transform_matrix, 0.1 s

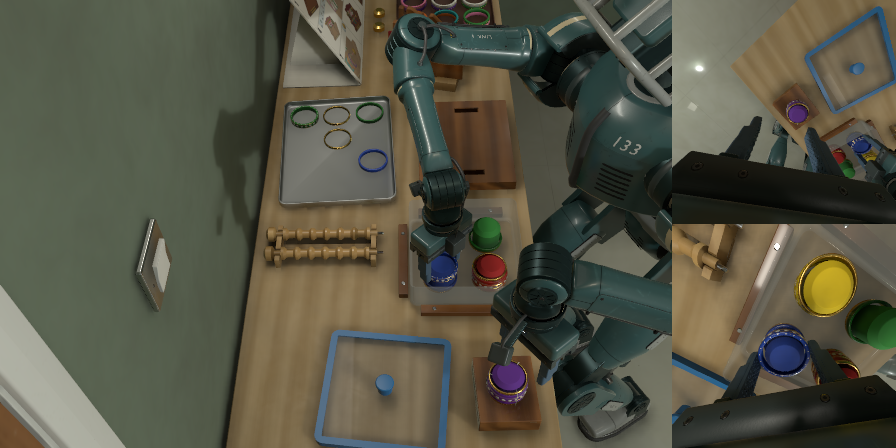R 419 -8 55, 0 1 -100, -95 -31 -1, 65. L 450 309 247, -1 0 -100, 25 -97 0, 60. Base. Camera 816 716 1209, -17 -60 -78, -92 37 -8
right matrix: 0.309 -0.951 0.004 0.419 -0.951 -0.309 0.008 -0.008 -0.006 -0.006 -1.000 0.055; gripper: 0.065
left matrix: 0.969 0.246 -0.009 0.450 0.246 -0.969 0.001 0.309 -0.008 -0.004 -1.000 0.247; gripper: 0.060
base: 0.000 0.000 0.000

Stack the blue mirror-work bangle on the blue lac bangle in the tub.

right matrix: 0.310 -0.951 0.006 0.419 -0.951 -0.310 0.008 -0.008 -0.006 -0.008 -1.000 0.035; gripper: 0.060
